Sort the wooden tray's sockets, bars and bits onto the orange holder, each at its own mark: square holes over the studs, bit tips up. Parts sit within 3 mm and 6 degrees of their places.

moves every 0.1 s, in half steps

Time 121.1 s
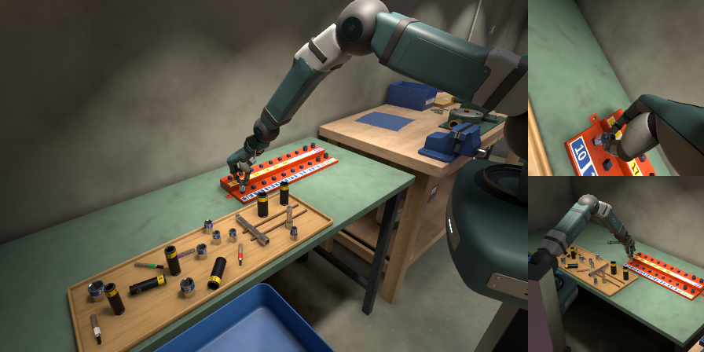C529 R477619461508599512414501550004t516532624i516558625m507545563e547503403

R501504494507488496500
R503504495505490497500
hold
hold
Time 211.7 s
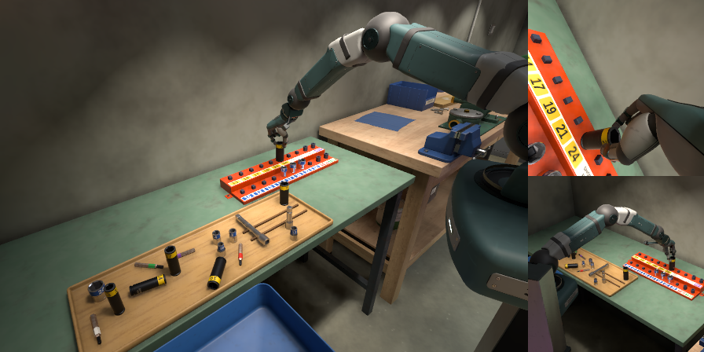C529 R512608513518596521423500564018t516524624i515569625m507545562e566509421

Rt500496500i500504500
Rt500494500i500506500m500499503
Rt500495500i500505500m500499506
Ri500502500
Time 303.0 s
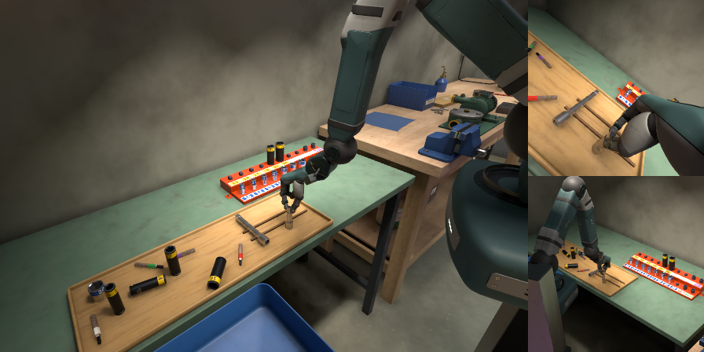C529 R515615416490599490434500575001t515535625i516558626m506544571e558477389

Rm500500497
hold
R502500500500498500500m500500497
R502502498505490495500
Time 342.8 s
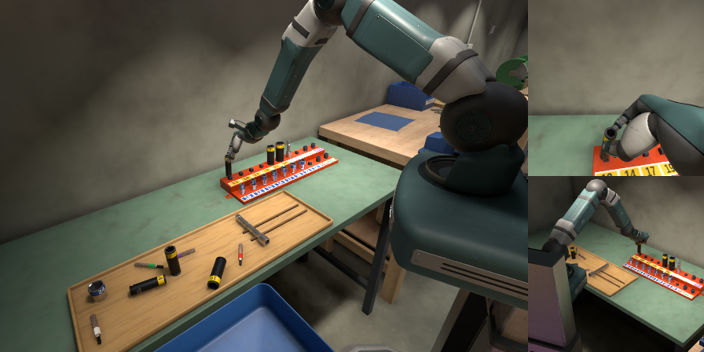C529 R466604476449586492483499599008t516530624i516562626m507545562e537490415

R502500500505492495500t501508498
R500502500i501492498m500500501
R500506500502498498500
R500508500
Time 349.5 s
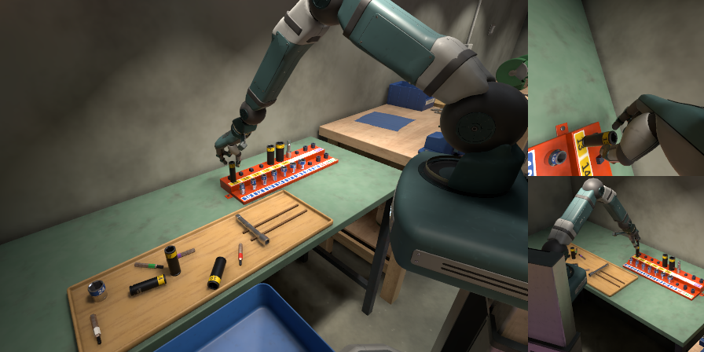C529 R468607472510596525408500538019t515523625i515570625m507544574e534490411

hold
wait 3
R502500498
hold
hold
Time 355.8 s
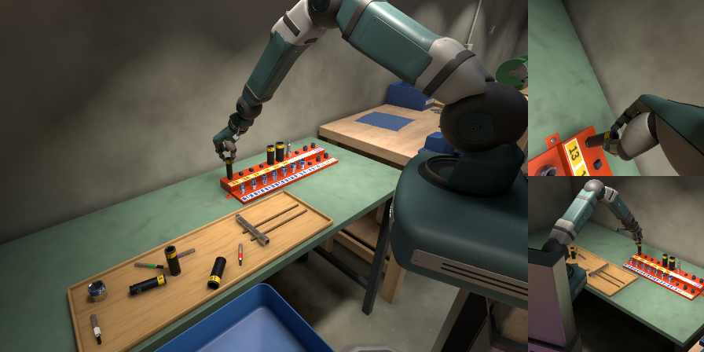C529 R465605475509598516413500550007t516532624i515564625m507544564e533491412

hold
hold
hold
R500506500t500508498i501491497
R500510500t500509498i501490497m500500499
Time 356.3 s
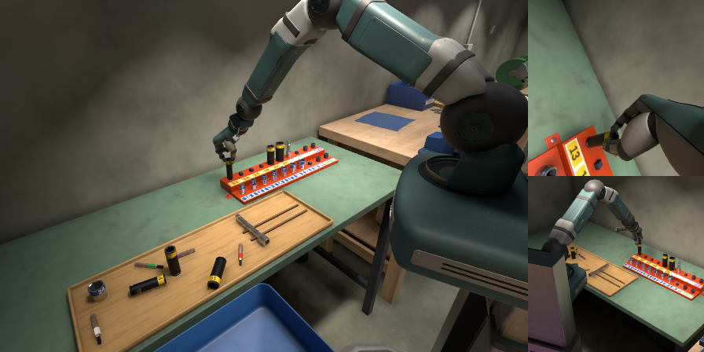C529 R465606475509598516413500550007t516532624i515563625m507544564e533492413

R500512500
R500510500
hold
R500502500
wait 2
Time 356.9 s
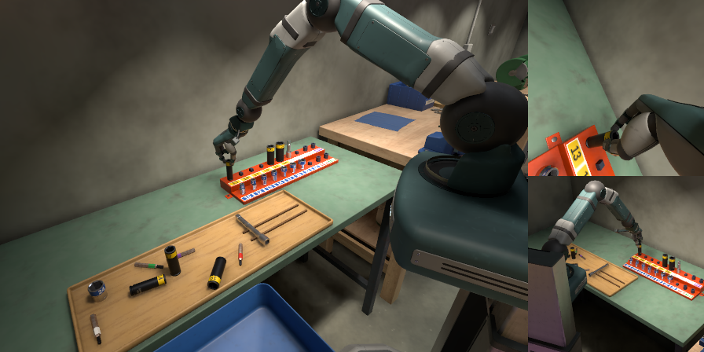C529 R465607475509598516413500550007t516532624i515563625m507544563e533493413

hold
R500500500
hold
hold
R500500500
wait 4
Rt500506498i501494498
Rt500502500i500498500
Rt500499500i500501500
Rt500496500i500503500
Rt500493500i500505500m500500501
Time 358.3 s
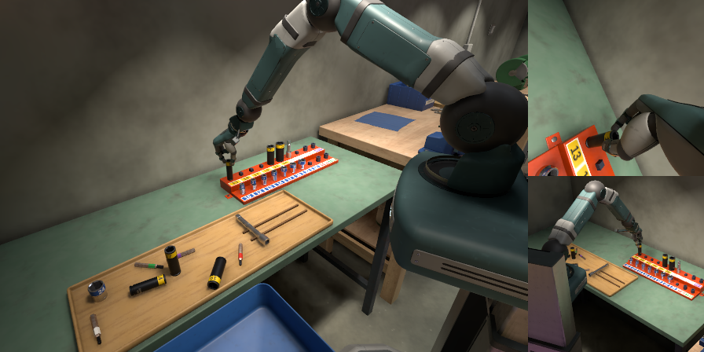C529 R465607475509598516413500550009t516530625i515565625m507544563e533493413

Rt500486500i500514500m500499505
Rt500489500i500510500m499500506
Ri500505500m499500506
Rm500500506
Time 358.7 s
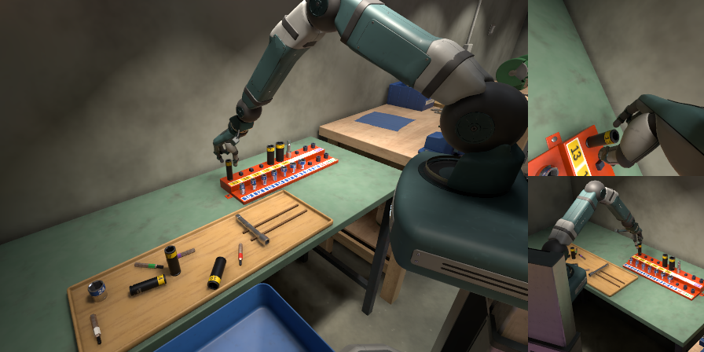C529 R465608475509598516413500550027t515518625i515577625m506544569e533493413

hold
Rm500500503
hold
R500496500
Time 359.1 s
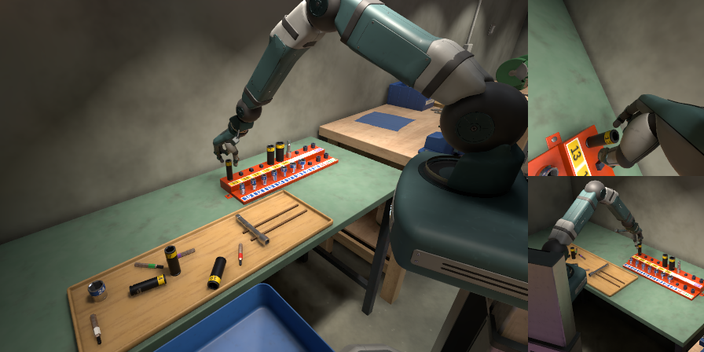C529 R465607475509598516413500550028t515517625i515576625m506544574e533493413

R500480500500500500500
R497464495
R485456479498496500500
R473458463498494500500
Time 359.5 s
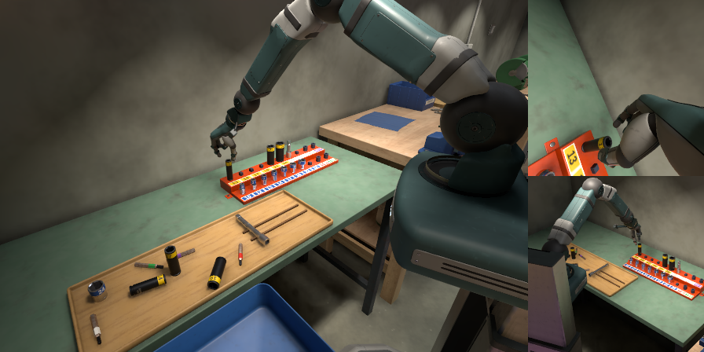C529 R463600472508598516412500548028t515517625i515576625m506544574e534489411

R462472451498492500500
R456486442496492501500
R454494441497492503500
R452496441497492503500
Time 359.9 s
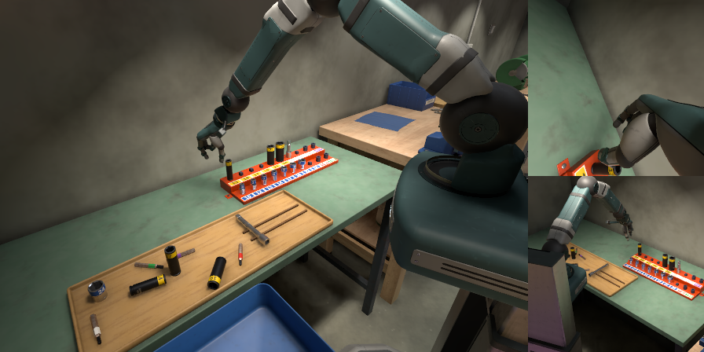C529 R454597461506599514410500543028t515517625i515576625m506544574e532486405

R452500439497490503500
R451502437498490500500
R448504434496490501500
R445506426497490503500
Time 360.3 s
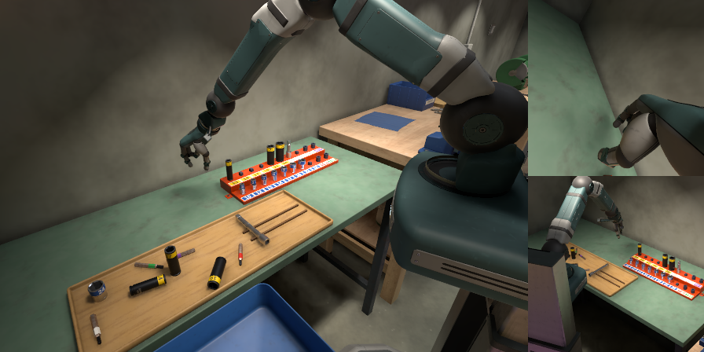C529 R443598447505599512407500537028t515517625i515576625m506544574e527487400

R439506419497490503500
R433506412496488501500
R431506411494488501500
R430508409495488503500
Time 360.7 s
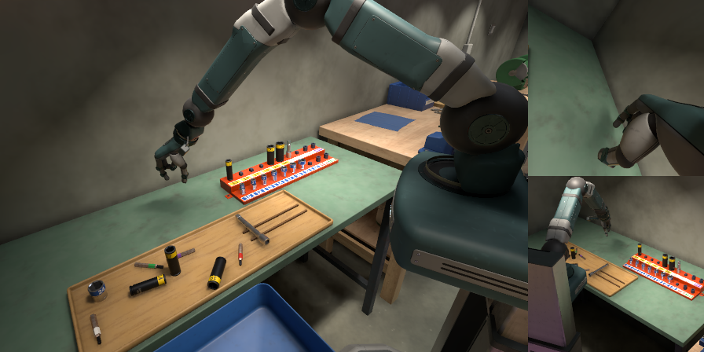C529 R430599430503600510404500528028t515517625i515576625m506544574e521491393

R430508409495488503500
R431506411496488501500
R431506411494490501500
R433506410494490501500
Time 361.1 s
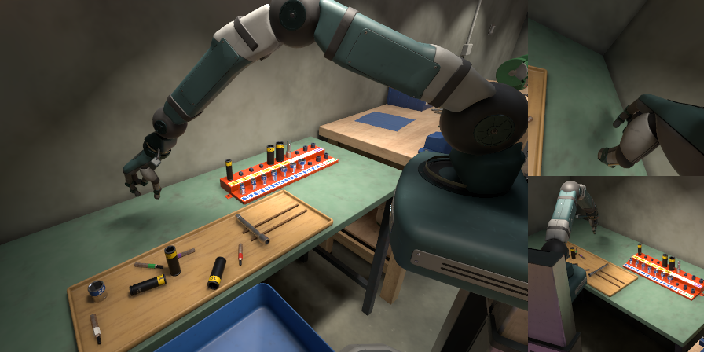C529 R415601411501600506402500521028t515517625i515576625m506544574e514497386

R436506416497490503500
R442506423497492503500
R448506432496494501500
R453506437496494501500
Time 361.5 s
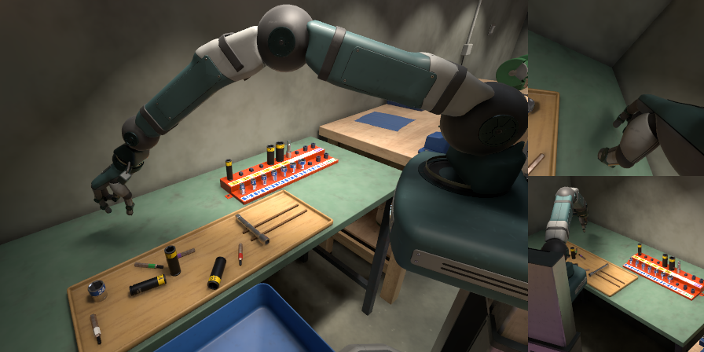C529 R403602396501600503401500515028t515517625i515576625m506544574e508506379

R454508439496494501500
R454510439497494503500
R454514441497494503500
R456518442496494501500
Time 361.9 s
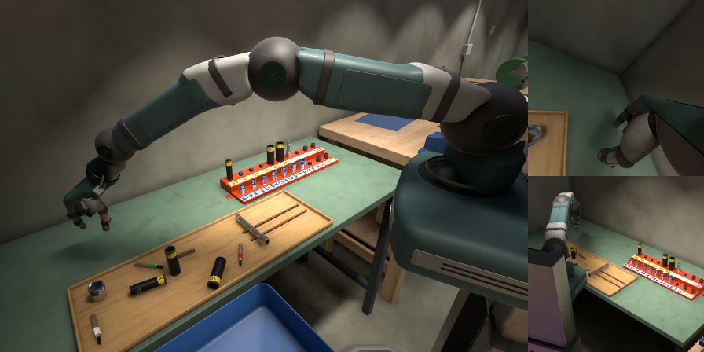C529 R393604383500600501401500511028t515517625i515576625m506544574e504516374

R462524449
R469528460498496500500
R482526475
R493522489
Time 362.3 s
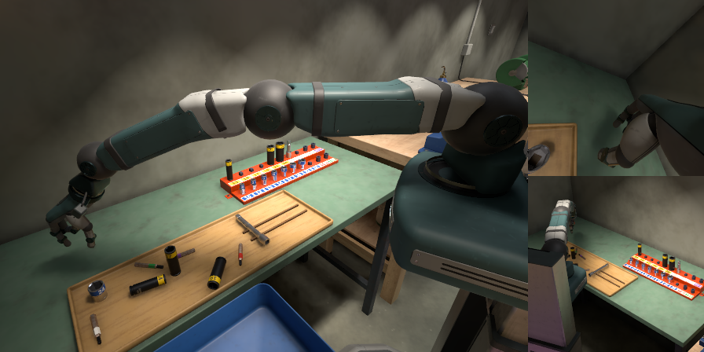C529 R388610376501600500400501508028t515517625i515576625m506544574e502532370

R497510497
hold
hold
hold
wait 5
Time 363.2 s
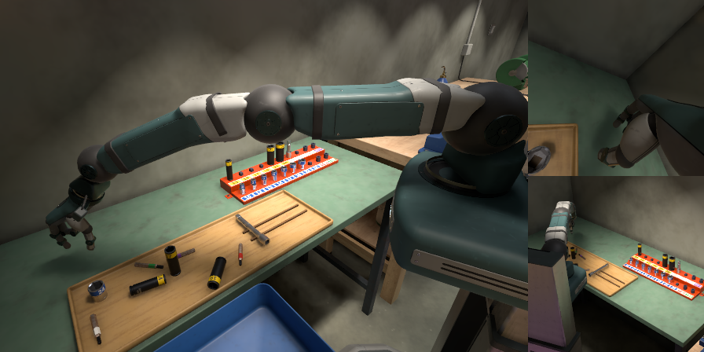C529 R388611376500600500400500508028t515517625i515576625m506544574e502534370

hold
R507492492502496500500t500504500i501496500
R513484485504494501500t500508499i501492499m500500498
R521488477506490501500t500503500i500497500m500499500
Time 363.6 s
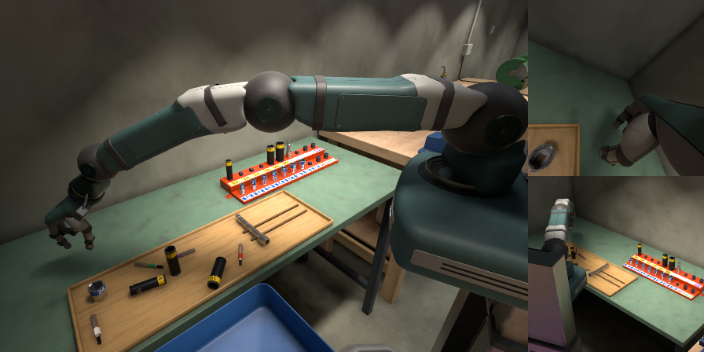C529 R390609374499600502400499505020t516522624i516571625m506544573e502528369

R526500470506486501500t499498500i499502500m500500501
R526510468508484500500
R526514468508484500500t500498500
R529518465508484500500i500501500
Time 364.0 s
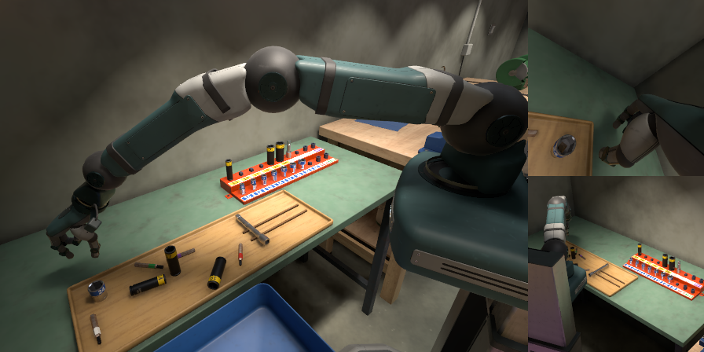C529 R395611367498600508400499494025t515519624i515574625m506544574e503519366

R532524460508482500500
R534530458510480500500
R534538460510482500500
R526542468506486501500
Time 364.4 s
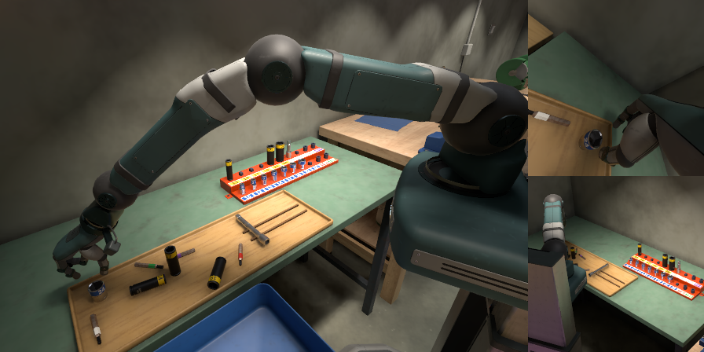C529 R401617360497599514402499482025t515519624i515574625m506544574e504515362

R516542480504492499500
R508534492502496500500
R503524497
R502512498
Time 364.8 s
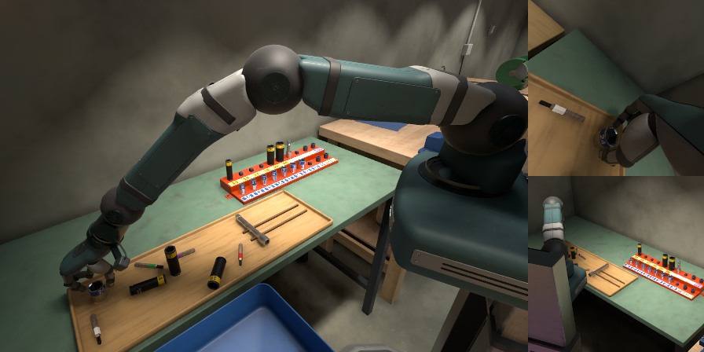C529 R403624358496599515403500478025t515519624i515574625m506544574e503518361

hold
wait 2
Rt500505500i500495500
hold
Rt500505500i500495500
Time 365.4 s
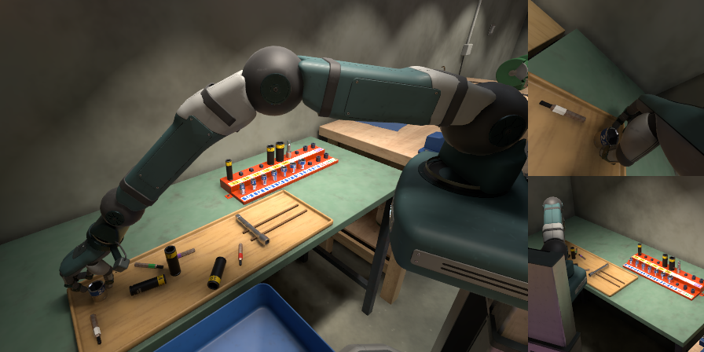C529 R403624358496599515403500478020t515523624i515571625m506544574e503519361

Rt500504500i500495500
Rt500501500i500495500
Ri500499500
Rt500504499i500496499m500500499
Rt500507498i500495498m500500497
Rt500507499i500494499
Ri501494499m500500497
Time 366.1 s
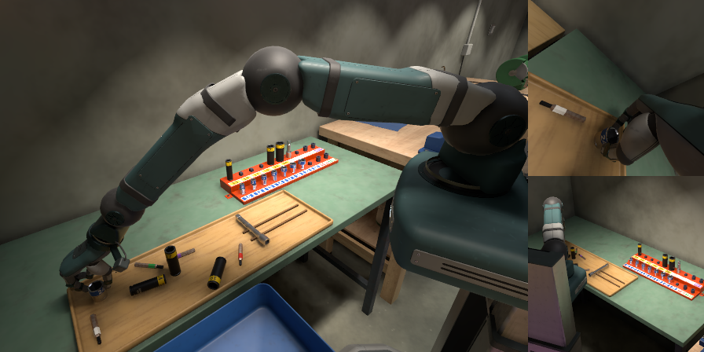C529 R403624358496599515403500478015t515525624i515568625m506544572e503519361

Rm500500497
Rm500500497
hold
R500502500504494501500m500500497
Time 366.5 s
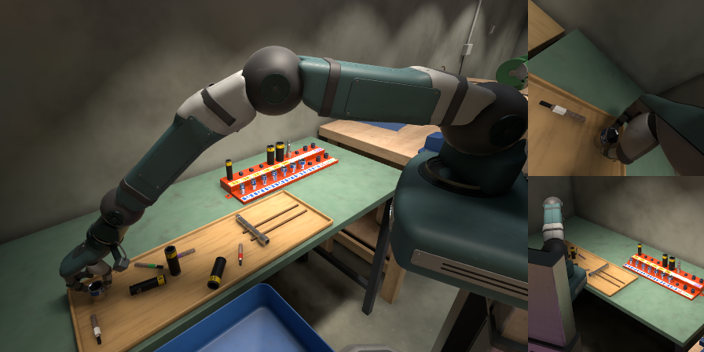C529 R403624358496599516403500477015t515525625i515568625m506544568e503519361

R502504500513484501500
R502504498517478504500
R503504497518476506500
R503504497520476508500
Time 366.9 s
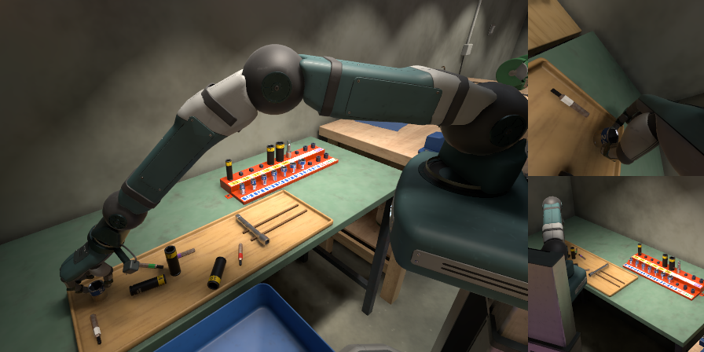C529 R403624358490596525407500464015t515526624i515568625m506544566e503518360

R503506497520476508500
R503506497521476510500
R503506497519476510500
R503506497514482509500
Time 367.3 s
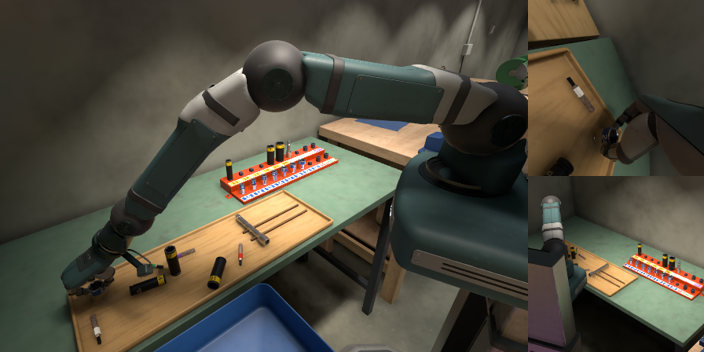C529 R403625357477590536415500447015t515525624i515568625m506544566e503517359

R502506500507492505500
hold
hold
R502486502t501509498i501491498m500501498
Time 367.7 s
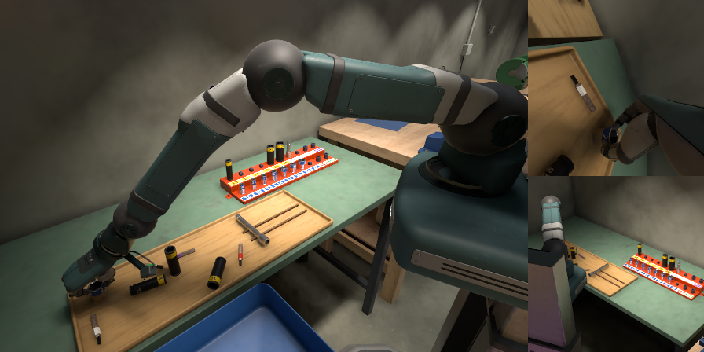C529 R404625357475589537416500445015t515526624i515568625m506544566e503517359

R505466505t501510498i501490498
R515454519500502500500t501511498m500501498
R530454534500506500500i501490498m500500498
R541464548500508500500
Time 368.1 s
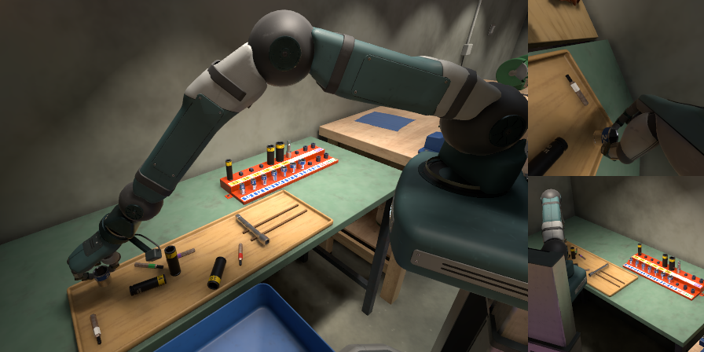C529 R408616362476589538415499448015t515526625i515568626m507545563e506508361

R547476555500510498500
R550484559500510498500
R552486558500510500500
R552490560500510500500
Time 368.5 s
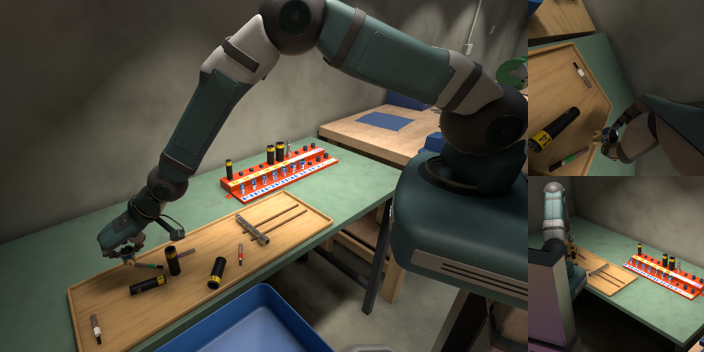C529 R419613374479589539411499454015t515526625i515568626m507545563e510498366

R552492560500512498500
R556494565500514498500
R559494571500514498500
R564494578500516500500
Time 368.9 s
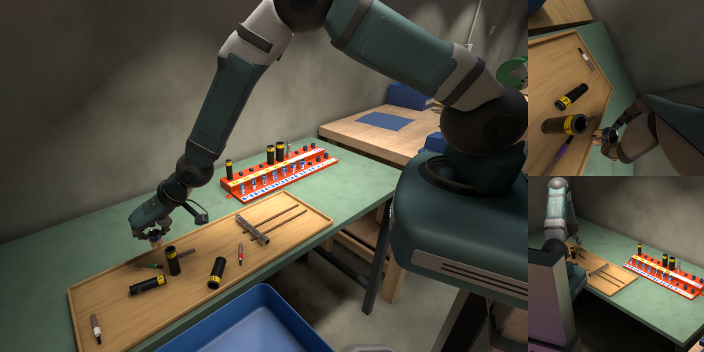C529 R431612387483590541407500463015t515526625i515568626m507545563e514491372

R570494583500518500500
R572494584500518498500
R572494584500518498500
R572494584500520498500
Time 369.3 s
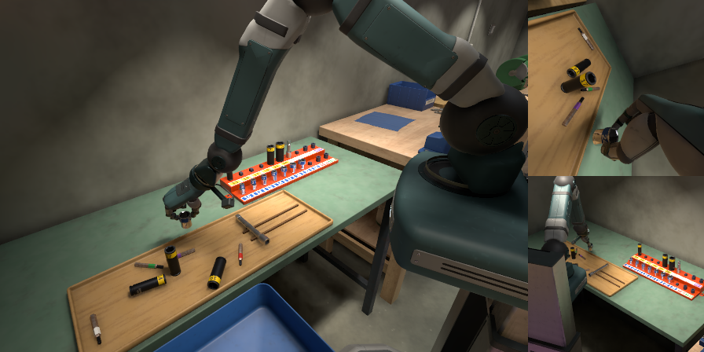C529 R446610404489590542403500475015t515526625i515568626m507545563e520485380

R573494586500520498500
R573492586500522500500
R574494584500522500500
R572492584500522500500
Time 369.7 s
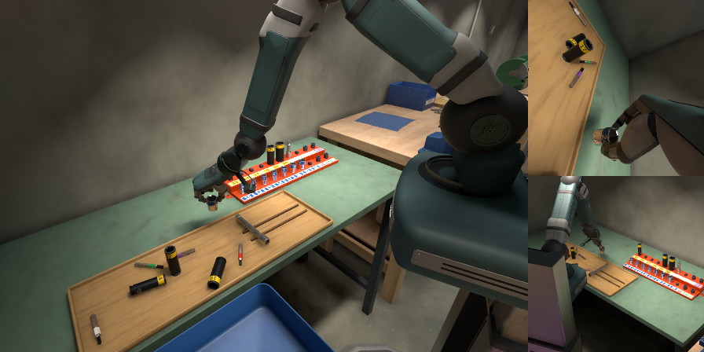C529 R461609421495590543400499491015t515526625i515568626m507545563e526481388

R573494586500522498500
R573494586500524498500
R574494586500524500500
R574494586500524500500
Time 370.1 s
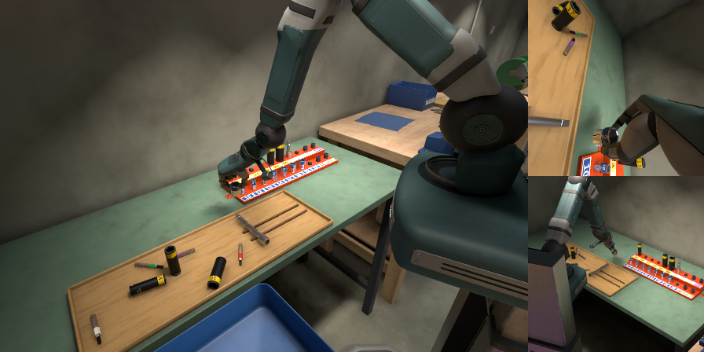C529 R477608438503591542400499508015t515526625i515568626m507545563e533478396

R574492586500524500500
R574492586500524498500
R574492584500524498500
R574494586500524500500
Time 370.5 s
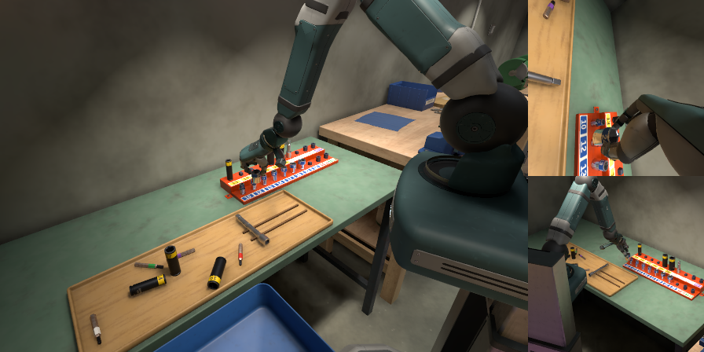C529 R492607455510591540403500525015t515526625i515568626m507545563e541477404

R574494586500524500500
R574494584500524500500
R574492584500524500500
R574492584500522500500
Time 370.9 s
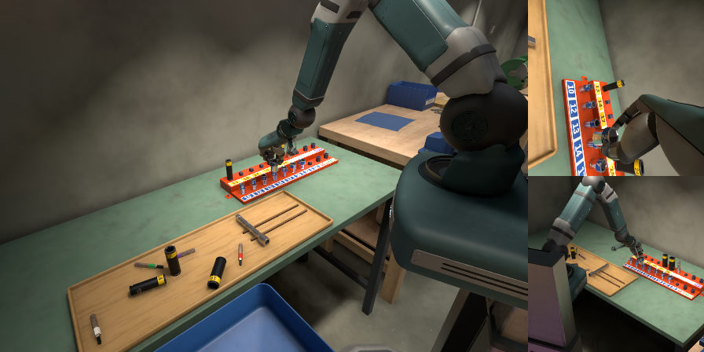C529 R507605472517591537409500542015t515526625i515568626m507545563e548477411

R576492585500522500500
R576494583500522500500
R574494582500522500500
R571494578500520500500
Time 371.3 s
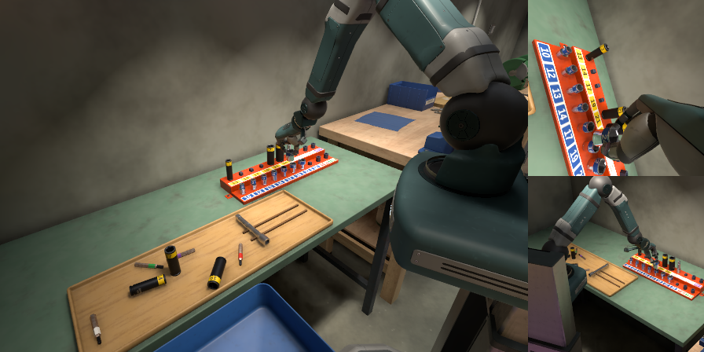C529 R522604489523591534417500556015t515526625i515568626m507545563e556478418

R568498577500518500500
R568504575500518500500
R568510573500518500500
R562524568500516500500
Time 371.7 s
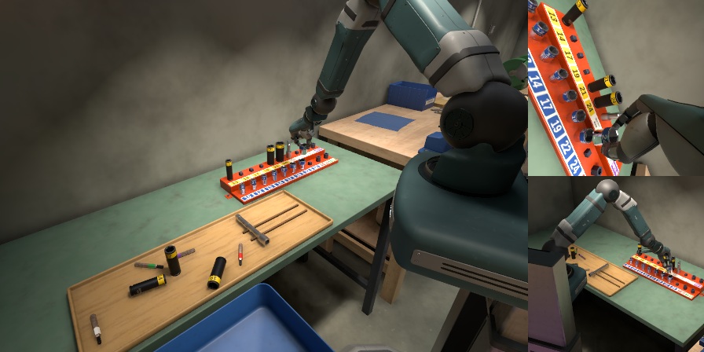C529 R536606505527592530425500566015t515526625i515568626m507545563e562482425

R554536560502512500500
R540546540502508500500
R524548523502506500500
R510538508
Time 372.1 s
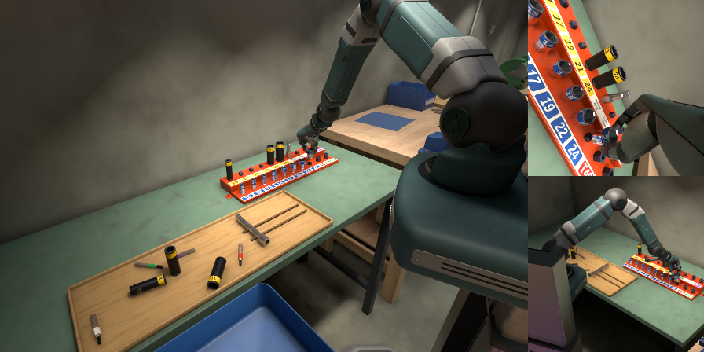C529 R543616512528592528429500571015t515526625i515568626m507545563e565491432

R502524502
R500512500
hold
R500500500500500500500
